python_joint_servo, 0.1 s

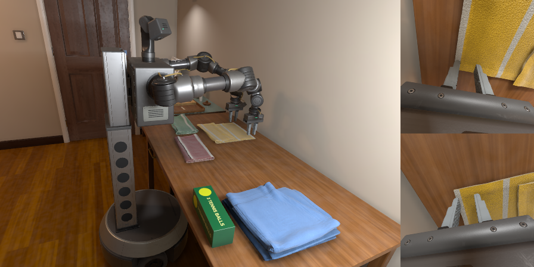R joints 99 3 -121 60 -67 23 60, 637 -116 797, 0 0 -100, -100 0 0, 29. L joints 101 1 -127 61 -62 27 -117, 636 111 797, -1 0 -100, -100 0 1, 29. Torso joints 622. Base. Camera -164 -1191 1353, 36 84 -41, 93 -37 6
right.servo_j([1.726, 0.051, -2.119, 1.051, -1.163, 0.399, 1.044])
right.gripper.move(0.029)
left.servo_j([1.760, 0.019, -2.218, 1.073, -1.076, 0.467, -2.036])
left.gripper.move(0.029)
torso.move(0.622)
base.move(0.000, 0.000, 0.000)

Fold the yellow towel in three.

right.servo_j([1.709, 0.040, -2.129, 1.021, -1.152, 0.397, 1.032])
left.servo_j([1.746, 0.011, -2.228, 1.050, -1.067, 0.464, -2.044])
base.move(0.000, 0.000, -0.001)
